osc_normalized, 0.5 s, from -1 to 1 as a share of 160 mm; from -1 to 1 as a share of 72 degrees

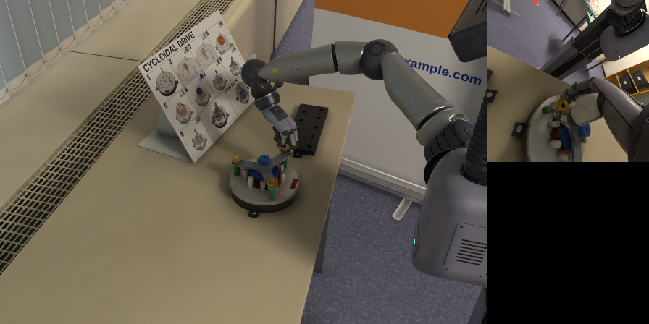R 448 -312 104, 0 0 -100, -86 50 0, 20, tips 13 21 104, 20 54 105, 5 54 105, -8 36 47. Base. Camera 233 772 903, 23 -76 -61, -96 -29 0

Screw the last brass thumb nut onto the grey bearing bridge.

[-0.003, -0.002, -0.057, 0.003, -0.005, -0.011, 0.91, 0.013, 0.142, -0.069, -0.010, -0.074, -0.029, 0.000, -0.067, -0.031, 0.000, 0.000, 0.007, 0.000, 0.000, 0.000]
